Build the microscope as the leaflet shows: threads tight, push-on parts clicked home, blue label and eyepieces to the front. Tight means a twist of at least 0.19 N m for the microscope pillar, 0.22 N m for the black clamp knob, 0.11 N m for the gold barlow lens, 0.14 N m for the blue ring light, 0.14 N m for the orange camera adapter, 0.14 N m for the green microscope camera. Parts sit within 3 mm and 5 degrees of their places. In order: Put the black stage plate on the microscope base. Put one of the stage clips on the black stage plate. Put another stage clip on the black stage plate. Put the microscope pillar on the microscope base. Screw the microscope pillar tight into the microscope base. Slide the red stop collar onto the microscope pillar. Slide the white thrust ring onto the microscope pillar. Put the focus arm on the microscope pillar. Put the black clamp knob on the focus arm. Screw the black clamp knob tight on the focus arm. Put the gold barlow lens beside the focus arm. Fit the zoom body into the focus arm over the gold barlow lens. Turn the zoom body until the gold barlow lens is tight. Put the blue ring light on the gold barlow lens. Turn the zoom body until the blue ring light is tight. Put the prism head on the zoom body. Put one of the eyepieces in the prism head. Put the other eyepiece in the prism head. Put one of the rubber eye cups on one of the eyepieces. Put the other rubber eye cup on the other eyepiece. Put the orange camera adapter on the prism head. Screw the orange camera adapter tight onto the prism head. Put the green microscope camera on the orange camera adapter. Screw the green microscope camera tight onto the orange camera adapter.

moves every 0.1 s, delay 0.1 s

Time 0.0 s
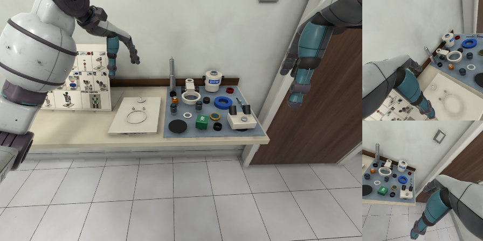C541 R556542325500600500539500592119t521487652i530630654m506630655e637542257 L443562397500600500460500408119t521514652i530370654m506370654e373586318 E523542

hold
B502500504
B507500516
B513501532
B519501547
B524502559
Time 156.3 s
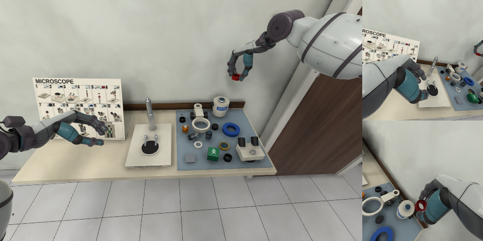C543 R560586419498600501450498586033t521531653i533586655m509584654e634546301 L429600337570570515520500402031t521468653i533416655m509416654e377639219 E497543

R446500488500491501500e484501514
R447500487500491501500e482500516
R446500487500491500500
R446500487500492500500
R446499488500492501500
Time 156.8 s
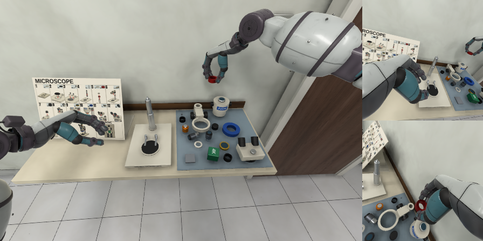C543 R530586411498600501436498577033t521531653i533586655m509584654e625546309 L429599337570570515520500402031t521468653i533416655m509416654e377638219 E497543

R447500488500491501500e475502517
R446500487500491501500e474499517
R446500487500491501500e473499517
R446501487500491501500e471501517
R446499487500491501500e470500516
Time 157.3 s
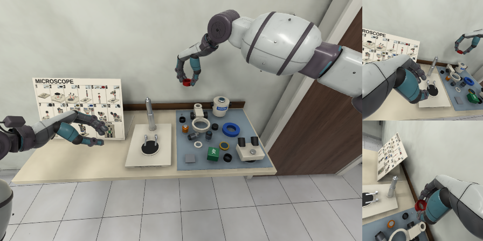C543 R501586404497600500424498565033t521531653i533586655m509584654e611546318 L429600337570570515520500402031t521468653i533416655m509416654e377639219 E497543

R446499487500492501500
R447500487500492501500
R447501487501491501500
R448502488501491500500e464501513
R453506489500493500500e466501511
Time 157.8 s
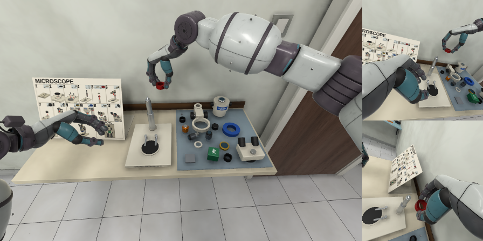C543 R472586397496600500415496552033t521531653i533586655m509584654e593548327 L429599337569570515520500402031t521468653i533416655m509416654e377638219 E497543

R472513493500496501500e480506506
R491522497e495511501
R502524501
R503522501
R500514500
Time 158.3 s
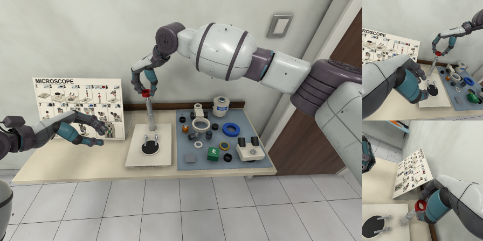C543 R459594394496600500411496546033t521531653i533586655m509584654e584551330 L429600337570570515520500402031t521468653i533416655m509416654e377639219 E497543

R499506500
hold
R500500500
hold
hold
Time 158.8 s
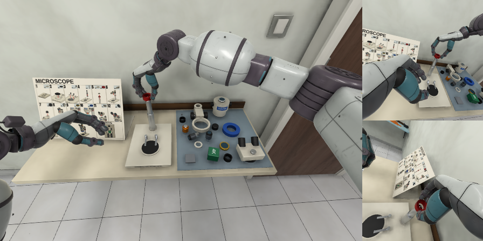C543 R459598394495600500411496546033t521531653i533586655m509584654e585554329 L429600337570570515520500402031t521468653i533416655m509416654e377639219 E497543

R500502499500500499500
R500503499
R500503499
R500503500
R500504500
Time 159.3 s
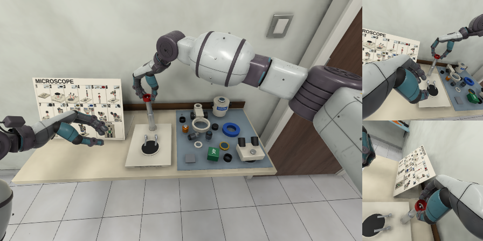C543 R459599394496600500411497546033t521531653i533586655m509584654e584554329 L429600337570570515520500402031t521468653i533416655m509416654e377639219 E497543

R500503500
R500503500
R500503500
hold
hold
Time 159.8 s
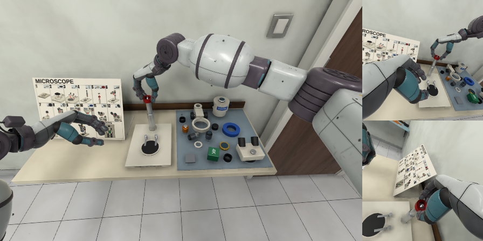C543 R459601394496600500411497546033t521531653i533586655m509584654e584555329 L429600337570570515520500402031t521468653i533416655m509416654e377639219 E497543

hold
R500513500
R500527500
R500535501e500515498
R500532501
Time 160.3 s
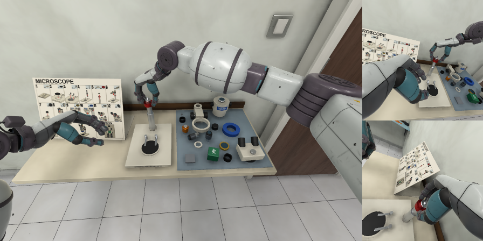C543 R459609394496600500411497546033t521531653i533586655m509584654e584558329 L429600337570570515520500402031t521468653i533416655m509416654e377639219 E497543

R501526500
R500519500
R500512500
R500508500
hold
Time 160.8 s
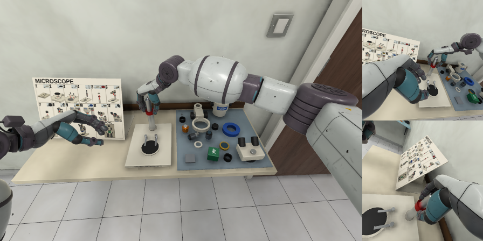C543 R459619394496600500411497546033t521531653i533586655m509584654e584564328 L429599337570570515520500402031t521468653i533416655m509416654e377638219 E497543

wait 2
Rt500510498i500494498m499494498
Rt500503499i500498499m500498499
Rt500499500i500501500m500501500
hold
Ri500501500m500501500
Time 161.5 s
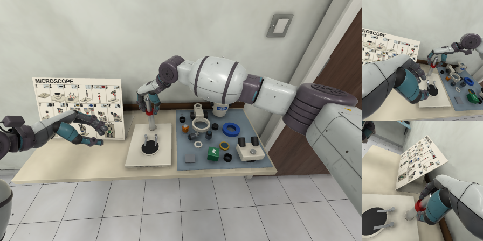C543 R459620394496600500411497546036t521529653i534587655m509585654e584564328 L429599337570570515520500402031t521468653i533416655m509416654e377638219 E497543

Rt500499500i500501500m500501500
Rt500497500i500503500m500503500
Rt500493500i500507500m500508500
Rt500493500m500508500
Rm500505500
hold
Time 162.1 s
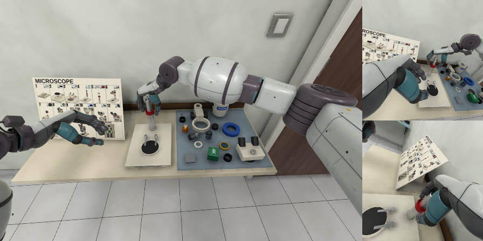C543 R459620394496600500411497546051t521523653i534594655m509594654e584565328 L429599337570570515520500402031t521468653i533416655m509416654e377638219 E497543

hold
Rt501500500
hold
R500497500
R500484499
R500469499e501483503
R500462500e502477503
R500463500
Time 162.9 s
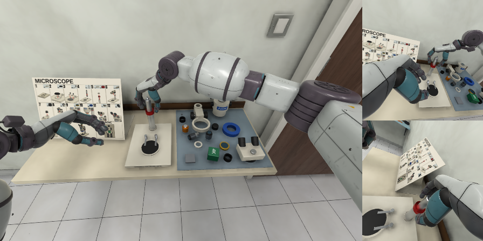C543 R459613394496600500411496546052t521522653i534594655m509594654e584561328 L429599337570570515520500402031t521468653i533416655m509416654e377638219 E497543

R500464499
R500467500
R500479500
R499491500
hold
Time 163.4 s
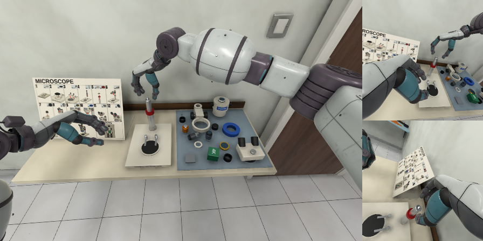C543 R460596394496600500411496546052t521522653i534594655m509594654e584553329 L429600337570570515520500402031t521468653i533416655m509416654e377639219 E497543

hold
hold
Rt500499500i500502500m500499500
Rt500492502i498510502m499489496
Rt500479502i495523502m498470475
Rt500474500i492524500m499463451
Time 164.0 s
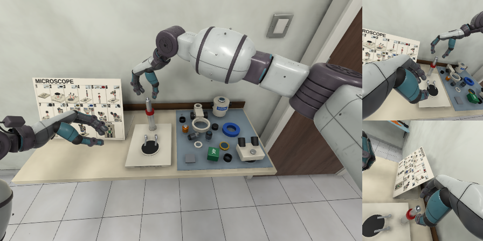C543 R459596394496600500411497546055t521519654i533598655m509591653e584553329 L429600337570570515520500402031t521468653i533416655m509416654e377639219 E497543

Rt500475497i493520497m501476453
Rt500484497i493513496m501494472
Rm501498489
Rm500499493
hold
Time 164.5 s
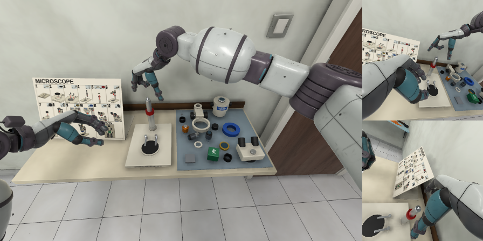C543 R459596394496600500411497546085t521487652i522629653m508555598e584553329 L429600337570570515520500402031t521468653i533416655m509416654e377639219 E497543

hold
R519495492500497500500t500508501i500497501m500500499
R539490484500494499500t500511502i499494502e537496488
R549488481500493499500t500512501i500491502e544495484
R548490480500493500500t500511500i500489501e542497483
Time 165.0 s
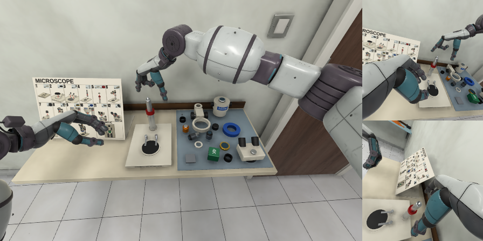C543 R467594391497600500409497542077t521493653i522627654m508554593e592552327 L429600337570570515520500402031t521468653i533416655m509416654e378639219 E497543

R547495480499493500500t500510500i500489500e541502481
R547499480499492499500t500510500i500490500e540503479
R546507481499492499500t500509499i500491500e537505478
R543516482499492499500t501509493i500490496e532509479
R538528485499492499500t502511486i501490491e527515480
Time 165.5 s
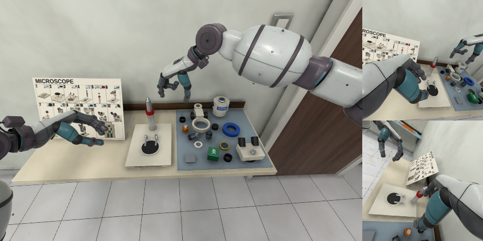C543 R492592380497600501404497529051t522510653i522609655m508554593e614553316 L429600337570570515520500402031t521468653i533416655m509416654e377639219 E497543

R532537488499492499500t502509483i502491486e521519482
R525543490499492499500t501505490i501496492e516520484
R521546491499492499500t500502495i501496492e513518486
R520547492500493499500t499501499i501497495e510518488
R519547492500493499500t500500499e508519488
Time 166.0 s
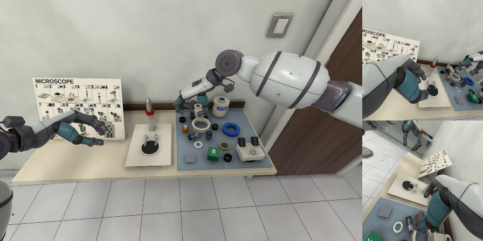C543 R508612373499600500401499515032t524523636i523595641m508554593e625562306 L429600337570570515520500402031t521468653i533416655m509416654e377639219 E497543

R519547492500493499500e506519489
R517547493500494499500e505518490
R512544495500496499500e502517493
R506536498500497500500e499514496
R502521499
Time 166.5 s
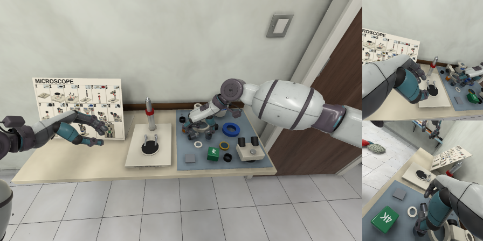C543 R517637370500600500400500504030t524523635i524593637m508554593e629572301 L429599337570570515520500402031t521468653i533416655m509416654e377639219 E497543

R501509499
hold
hold
hold
hold
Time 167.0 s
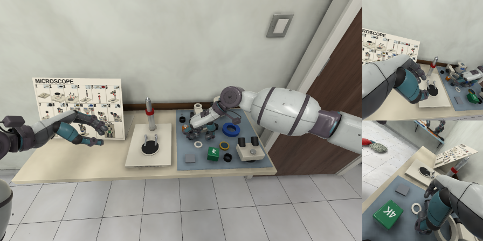C543 R518643369500600500400500502030t524523635i524593637m508554593e628574300 L429599337570570515520500402031t521468653i533416655m509416654e377639219 E497543

R499510500
R499520499
R499524498
R500521499
R500515500
R500509500
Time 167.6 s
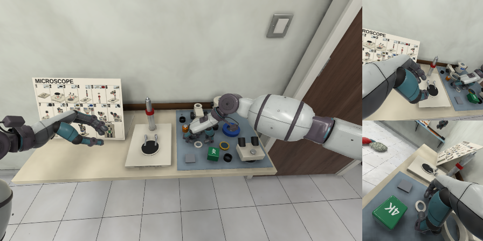C543 R518651369500600500400500502030t524523635i524593637m508554593e627579299 L429599337570570515520500402031t521468653i533416655m509416654e377639219 E497543

R500504500
hold
R501502501
hold
hold
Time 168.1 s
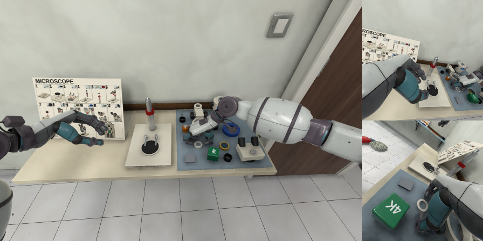C543 R518653369499600500400499502030t524523635i524593637m508554593e627580299 L429599337570570515520500402031t521468653i533416655m509416654e377639219 E497543

Rt500501498i500499498
Rt500505498i500496498
hold
Ri500496500
Ri500495500
Rt500504500i500495500
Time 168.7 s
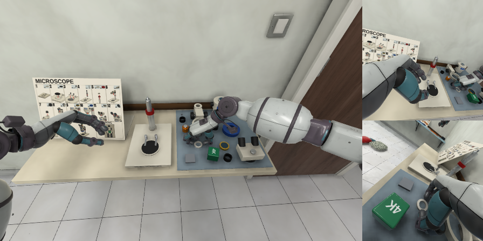C543 R518653369499600501400499502023t524528633i525588635m508554593e627580299 L429599337570570515520500402031t521468653i533416655m509416654e377639219 E497543

Ri500495500
Rt500503500i500495500
Rt500503500i501495500
Rt500499499i500498499
Rt501502499i501497498m500500497
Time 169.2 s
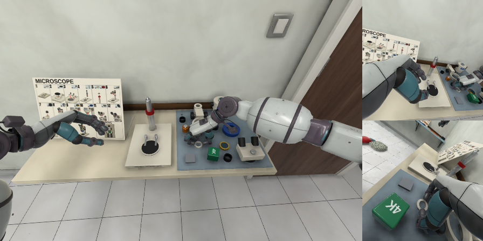C543 R518653369499600501400499502018t524530634i526583636m508554593e627580299 L429599337570570515520500402031t521468653i533416655m509416654e377639219 E497543

Rt501504498i501495497m500499496
hold
Rt500505498i501493498m501500496
R500499500m501500496
R500496500m500500496
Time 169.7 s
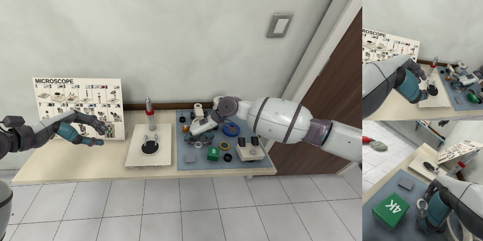C543 R518654369500600500400500502017t525531633i526583635m509554588e627580299 L429599337570570515520500402031t521468653i533416655m509416654e377639219 E497543

R500492500i501494498m500500496
R500486500t499502499i501495498m500500496e502490502
R500481500i501496498m500501497
R500480500m500501499
R500482499m500501501
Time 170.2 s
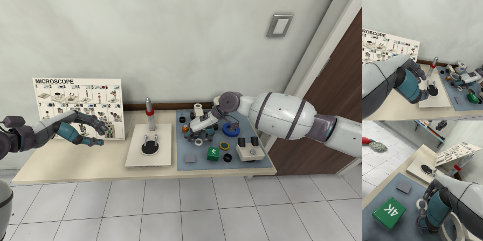C543 R518647369500600500400500502017t525531634i526583636m509554582e628577300 L429600337570570515520500402031t521468653i533416655m509416654e377639219 E497543

R500488500
R500495501
hold
hold
hold
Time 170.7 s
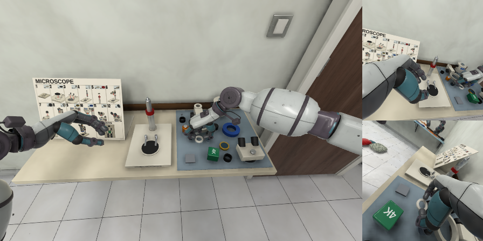C543 R518643369500600500400500502018t525531634i526583636m509555583e628575300 L429600337570570515520500402031t521468653i533416655m509416654e377639219 E497543

R484485507
R468471514
R459464517e471486528
R460466517i500496499
R462464517
R462465516
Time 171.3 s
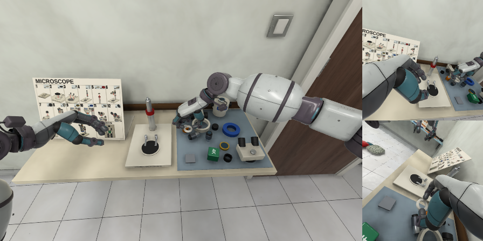C543 R503630376500600500400500502018t525531634i526583636m509555583e617570310 L429600337570570515520500402031t521468653i533416655m509416654e378639219 E497543

R462465516e467484524
R461466517e466482523
R461465517e465482521
R461465516e463483519
R462465517e461482518
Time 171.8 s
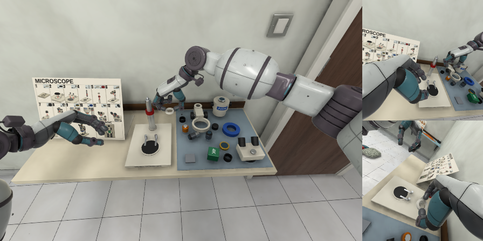C543 R482610385500600500400500502018t525531634i526583636m509555583e599562323 L429599337569570515520500402031t521468653i533416655m509416654e377638219 E497543

R462466517e461481516
R462469517e460482514
R464475515i501495498e461485512
R476495510t500503499i501494498m500500499e475496506
R490514505t500504498m500500497e491506501
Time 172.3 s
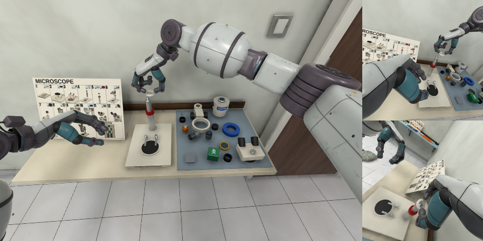C543 R462594394500600499400500502018t525531634i526583636m509555583e577553331 L429600337569570515520500402031t521468653i533416655m509416654e377639219 E497543

R499524502i501493497e500513498
R501522500t500502498i501495498e502512498
R500514500t499502499m500500501
Ri501496498m500500502
R500501499
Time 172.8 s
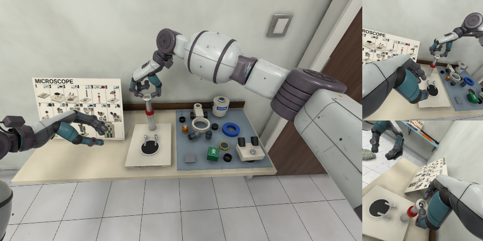C543 R459602395500600500400500502018t525531634i526583636m509555580e574557331 L429599337570570515520500402031t521468653i533416655m509416654e377639219 E497543

Rm500500502
hold
hold
Ri500495498
Rt500505498i501493498m500500499
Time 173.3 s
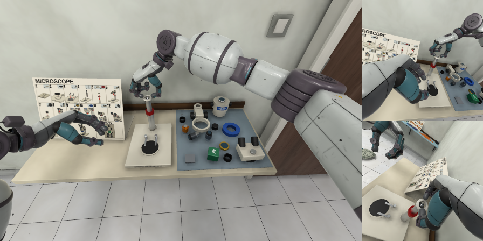C543 R459603395500600500400500502018t524531634i526583636m509555583e574557331 L429599337570570515520500402031t521468653i533416655m509416654e377639219 E497543

Ri501492497m500500498
Rt500506497m500500497
Rm500500497
hold
Rm499498503
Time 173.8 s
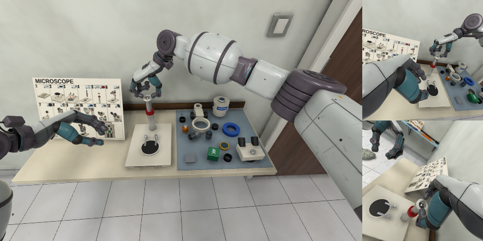C543 R459603395500600500400500502018t524531634i526583636m509555580e574557331 L429599337570570515520500402031t521468653i533416655m509416654e377639219 E497543

Rm499500506
Rm500500506
Rm500501506
Rm499501506
Rm499501506
